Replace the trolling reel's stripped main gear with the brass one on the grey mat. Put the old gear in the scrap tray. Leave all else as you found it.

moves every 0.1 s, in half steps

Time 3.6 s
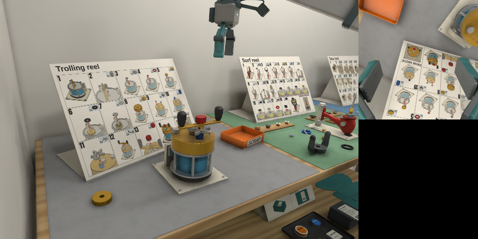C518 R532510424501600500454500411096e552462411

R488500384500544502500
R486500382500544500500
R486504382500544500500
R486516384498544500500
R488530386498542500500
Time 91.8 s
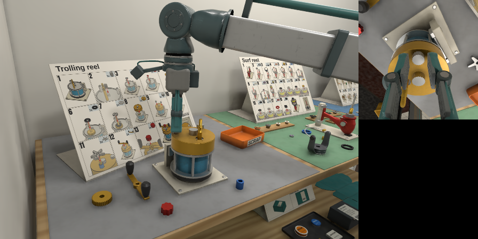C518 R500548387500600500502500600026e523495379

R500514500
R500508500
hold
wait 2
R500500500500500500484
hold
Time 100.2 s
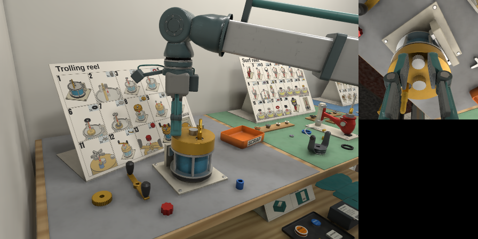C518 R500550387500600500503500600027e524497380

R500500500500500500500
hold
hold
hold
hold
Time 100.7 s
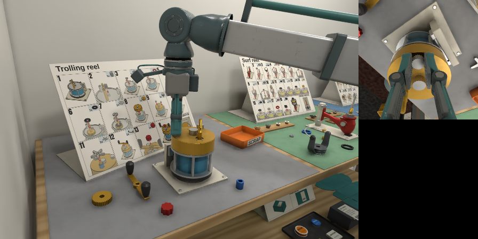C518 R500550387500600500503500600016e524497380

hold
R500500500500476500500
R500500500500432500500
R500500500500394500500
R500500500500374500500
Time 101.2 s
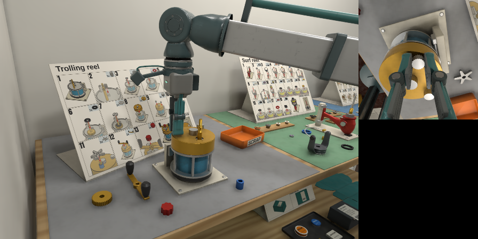C518 R500550387500600500462500593016e523497380

R500500500500368500500
R500500500500366500500
R500500500500366500500
R500500500500364500500
R500500500500364500500
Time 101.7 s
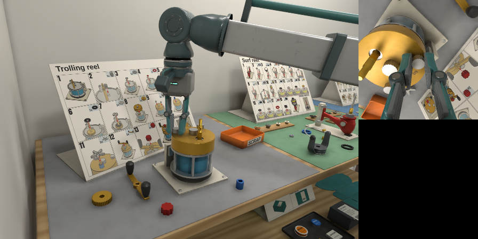C518 R500550387500600500402500518016e523497380

R500500500500364500500
R500500500500366500500
R500500500500366500500
R500500500500366500500
R500500500500364500500
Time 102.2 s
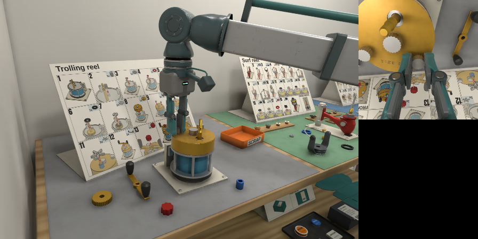C518 R500550387500600500432500426016e523497379

R500500500500364500500
R500500500500364500500
R500500500500366500500
R500500500500366500500
R500500500500366500500
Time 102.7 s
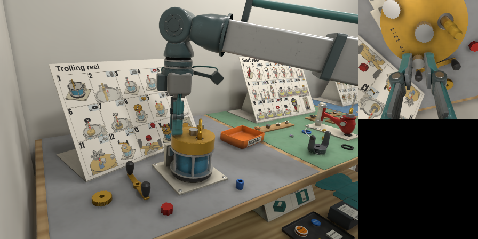C518 R500550387500600500527500404016e524497379

R500500500500364500500
R500500500500364500500
R500500500500364500500
R500500500500366500500
R500500500500366500500
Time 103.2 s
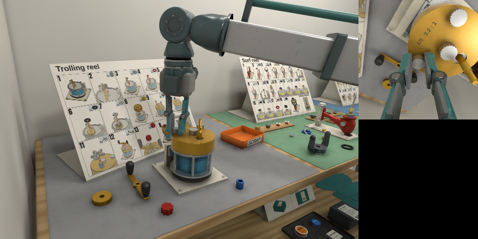C518 R500550387500600500596500472016e524497379

R500500500500366500500
R500500500500364500500
R500500500500364500500
R500500500500364500500
R500500500500386500500
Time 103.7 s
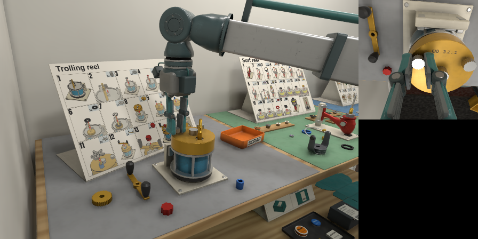C518 R500550387500600500575500566016e524497380

R500500500500424500500
R500500500500462500510
hold
R500500500500496500500
hold
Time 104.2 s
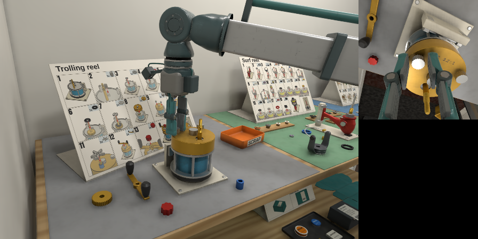C518 R500550387500600500557500582027e524497380

hold
hold
R500500500500524500500
R500500500500568500500
R500500500500606500500
R500500500500626500500
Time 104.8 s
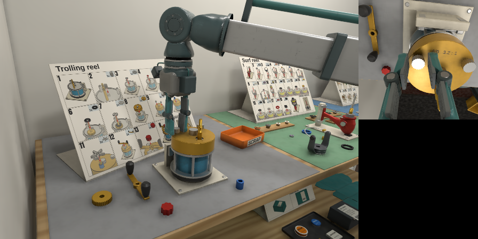C518 R500550387500600500585500552027e524497380

R500500500500634500500
R500500500500636500500
R500500500500636500500
R500500500500636500500
R500500500500636500500
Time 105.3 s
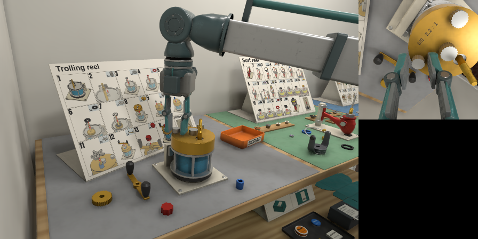C518 R500550387500600500590500455027e524497379

R500500500500636500500
R500500500500636500500
R500500500498636500500
R500500500498636500500
R500500500500636500500
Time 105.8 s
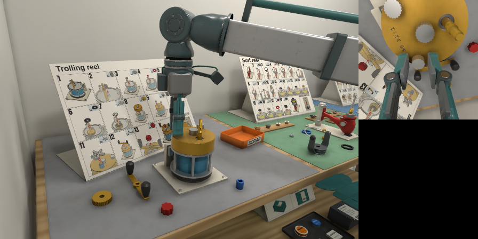C518 R500550387500600500509500400027e524497380

R500500500500636500500
R500500500500636500500
R500500500500636500500
R500500500500636500500
R500500500500636500500
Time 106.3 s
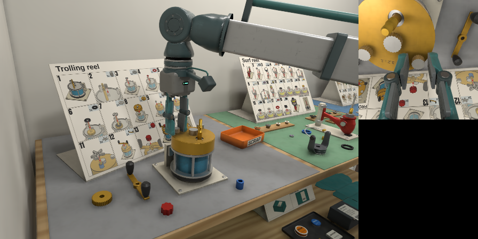C518 R500550387500600500420500440027e524497379

R500500500500636500500
R500500500500636500500
R500500500500636500500
R500500500500636500500
R500500500500636500500
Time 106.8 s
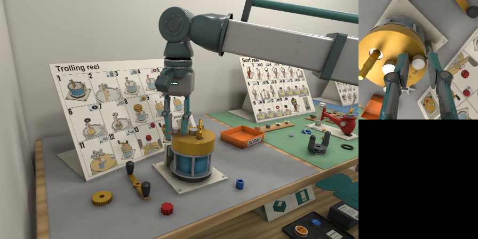C518 R500550387500600500407500537027e523497379

R500500500500636500500
R500500500500636502500
R500500500500636502500
R500500500500636500500
R500500500500612500500
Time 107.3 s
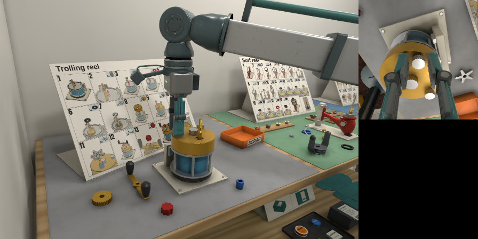C518 R500550387500600500482500598027e524497379

R500500500500568500500
hold
R500500500500508500500
hold
hold
R500500500500500500483
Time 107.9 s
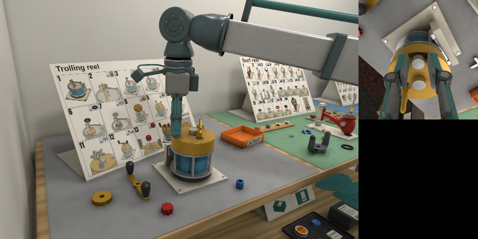C518 R500550387500600500503500600027e524497379

hold
hold
hold
hold
hold
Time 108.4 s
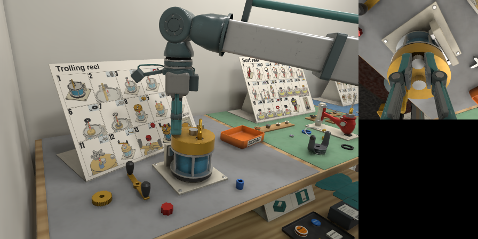C518 R500550387500600500503500600017e524497379

R500500500500492500500
R500500500500456500500
R500500500500412500500
R500500500500382500500
R500500500500370500500
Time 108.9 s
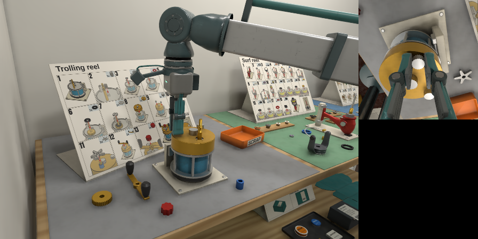C518 R500550387500600500462500593016e524497379

R500500500500366500500
R500500500500364500500
R500500500500364500500
R500500500500366500500
R500500500500366500500
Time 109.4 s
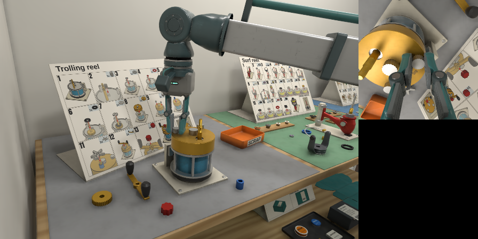C518 R500550387500600500402500518016e524497380

R500500500500366500500
R500500500500364500500
R500500500500364500500
R500500500500366500500
R500500500500366500500
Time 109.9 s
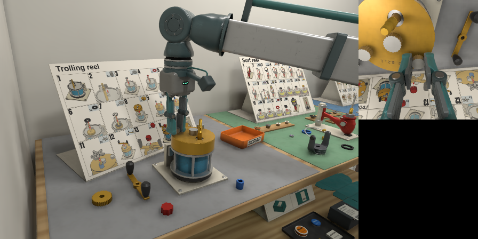C518 R500549387500600500433500426016e524497380

R500500500500366500500
R500500500500364500500
R500500500500364500500
R500500500500364500500
R500500500500366500500
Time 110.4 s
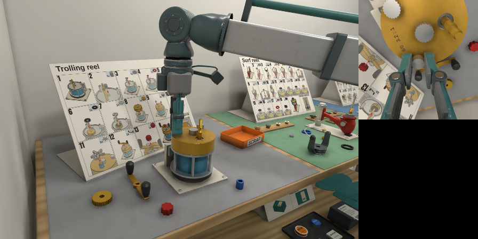C518 R500549387500600500527500404016e523496380

R500500500500366500500
R500500500500366500500
R500500500500364500500
R500500500500364500500
R500500500500366500500
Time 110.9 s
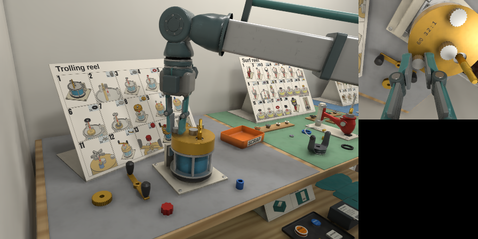C518 R500549387500600500596500472016e523496380

R500500500500366500500
R500500500500366500500
R500500500500364500500
R500500500500372500500
R500500500500404500500
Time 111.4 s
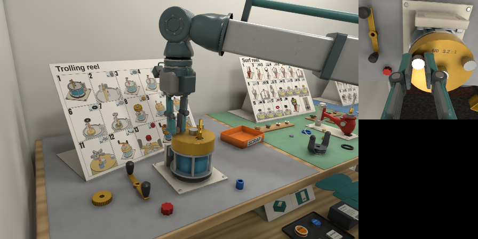C518 R500549387500600500576500565016e523496379

R500500500500442500510
hold
hold
hold
hold
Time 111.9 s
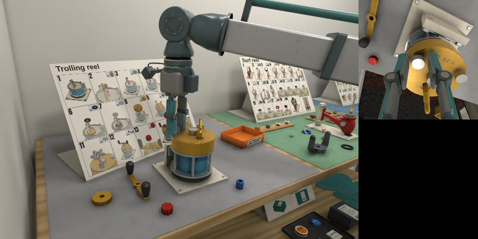C518 R500549387500600500557500582027e523496379

hold
R500500500500506500500
R500500500500540500500
R500500500500578500500
R500500500500604500500
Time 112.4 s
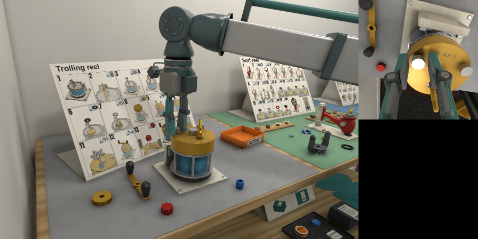C518 R500549387500600500577500563027e523496379

R500500500500614500500
R500500500500618500500
R500500500500620500500
R500500500500620500500
R500500500500618500500
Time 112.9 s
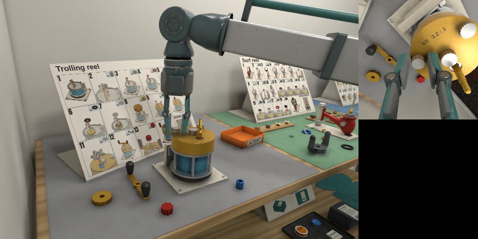C518 R500549387500600500598500480027e524496380

R500500500500618500500
R500500500500618500500
R500500500500620500500
R500500500500620500500
R500500500500620500500
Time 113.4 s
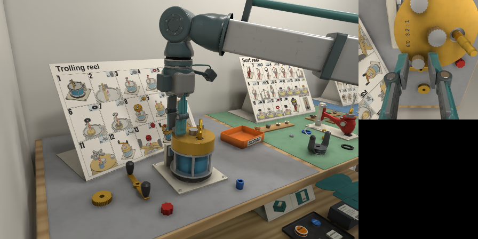C518 R500549387500600500546500411027e524496379

R500500500500612500500
R500500500500580500500
hold
hold
hold
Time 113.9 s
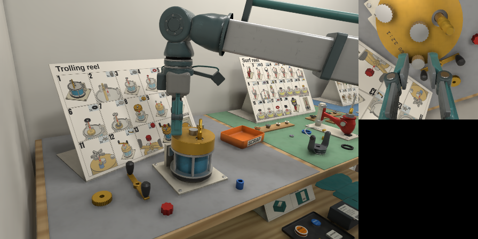C518 R500549387500600500504500400027e524496379

hold
R500500500500500500483
hold
hold
hold
hold
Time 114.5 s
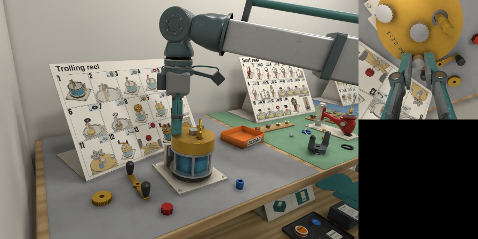C518 R500549387500600500504500400017e524496379

hold
R500500500500492500500
R500500500500454500500
R500500500500412500500
R500500500500380500500
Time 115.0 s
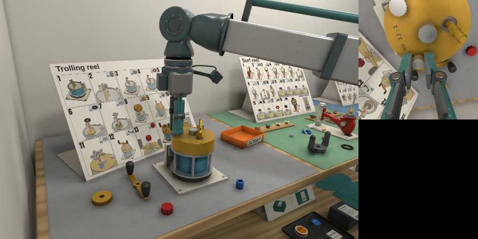C518 R500549387500600500535500406016e524496379

R500500500500368500500
R500500500500364500500
R500500500500364500500
R500500500500364500500
R500500500500364500500
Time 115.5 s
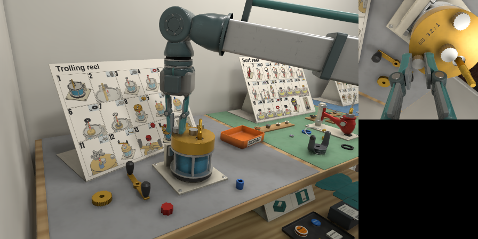C518 R500549387500600500595500470016e524496380

R500500500500364500500
R500500500500364500500
R500500500500364500500
R500500500500370500500
R500500500500404500500
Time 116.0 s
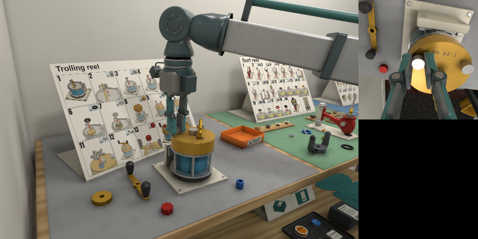C518 R500549387500600500570500571016e524496380

R500500500500442500500
R500500500500474500500
hold
hold
hold
R500500500500500500510
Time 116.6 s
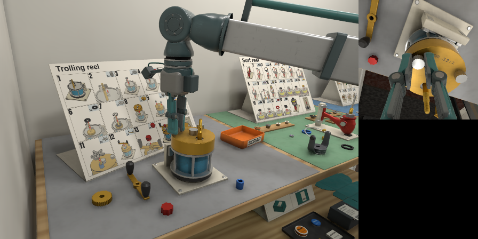C518 R500549387500600500557500582016e523496380

hold
hold
hold
hold
R500492500500502500500
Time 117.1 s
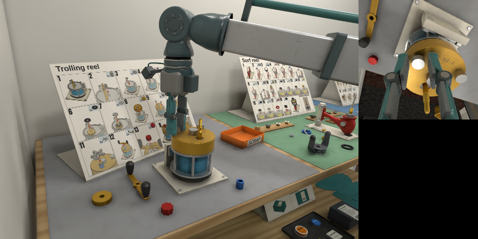C518 R500549387500600500557500582027e523496380

R500482500500506500500
R500464500500522500500
R500454500500542500500
R502458502500574500500
R504474502500602500500
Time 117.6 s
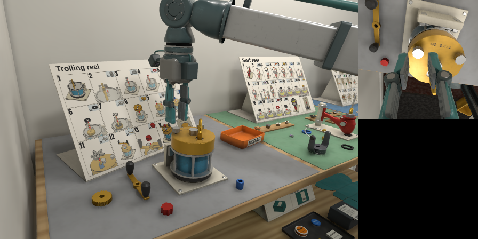C518 R500542388500600500579500561027e523490380

R506490505500624500500
R510496505500632500500
R513500507500636500500
R515500508500636500500
R517500510500638500500
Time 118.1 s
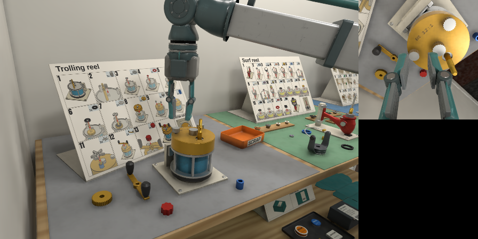C518 R503541389500600500595500468027e526489381

R517500510500638500500
R517500510500638500500
R515500510500638500500
R515500510500638500500
R515500510500636500500
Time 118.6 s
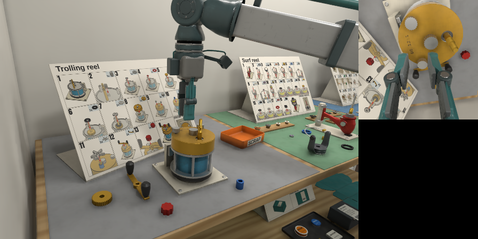C518 R506541391500600500521500402027e529489382

R517500510498636500500
R517500510498638500500
R517500510500638500500
R517500508500638500500
R517500508500636500500
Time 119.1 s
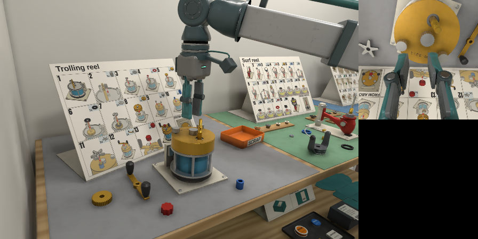C518 R510541393500600500427500432027e533489384

R517500510500636500500
R515500510500638500500
R515500510500638500500
R517500510500638500500
R517500510498638500500
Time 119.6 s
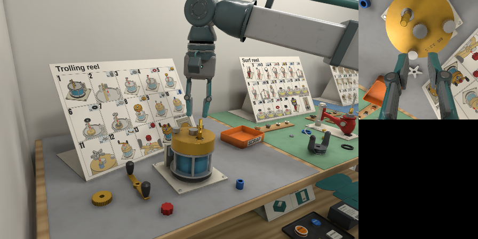C518 R513541395500600500404500528027e536489386

R515500508500638500500
R513502507500636500500
R510508505500636500500
R506516503500634500500
R502528500500620500500
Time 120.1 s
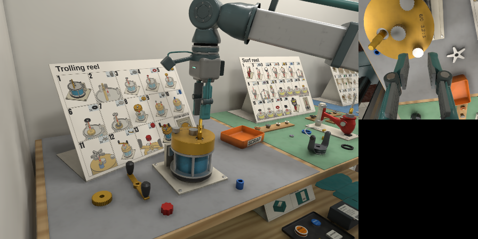C518 R516543396500600500473500596027e538490387

R500536500500598500500
R500536500500564500500
R500530500500536500500
R500522500
R500514500
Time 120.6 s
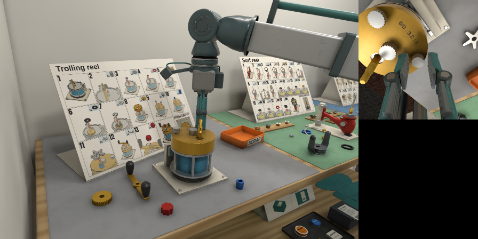C518 R516549396500600500511500599027e538496387

hold
hold
hold
R500500500500500500483
hold
hold
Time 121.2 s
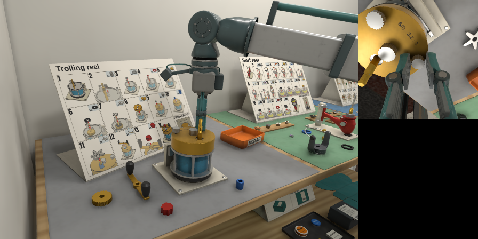C518 R516550396500600500511500599018e539497387

hold
hold
hold
R500500500500492500500
R500500500500456500500
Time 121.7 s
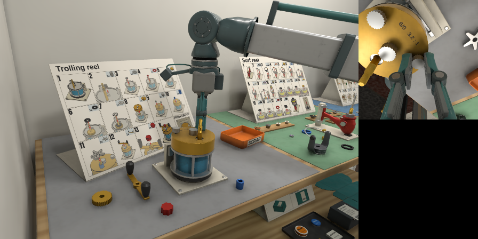C518 R516550396500600500508500600016e539497387

R500500500500412500500
R500500500500382500500
R500500500500370500500
R500500500500366500500
R500500500500364502500
